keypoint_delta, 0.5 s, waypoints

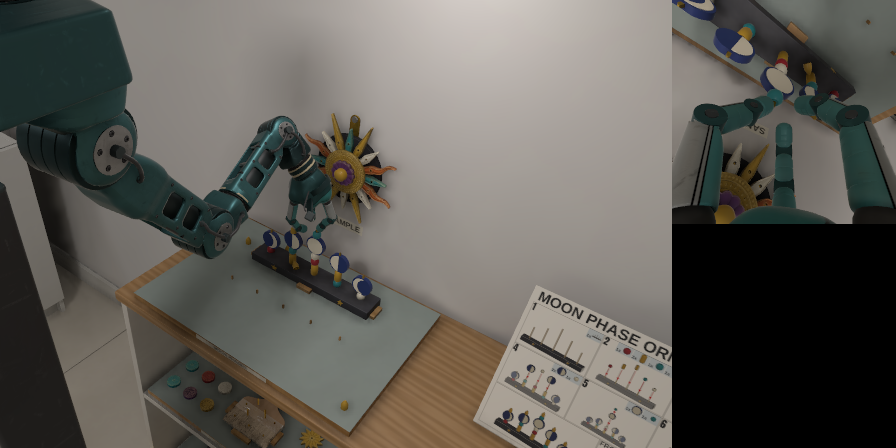R 4 749 1042, 8 97 22, -89 -3 46, 25, tips 0 -21 152, 18 10 153, -18 10 152. Base. Camera 952, 5 58 81, 100 -8 0

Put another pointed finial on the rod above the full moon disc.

R474527461504491544534460581t500501500i500500500m500500500 B500500500
